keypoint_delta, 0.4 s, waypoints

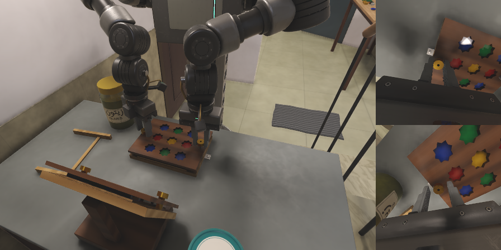R -162 463 529, 0 100 0, 73 0 -68, 39. L 21 456 459, 0 100 0, -96 0 29, 22. Base. Camera 517, -3 65 76, 100 4 0

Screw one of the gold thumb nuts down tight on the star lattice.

R500500500 L500510500521500493479500506 B500500500
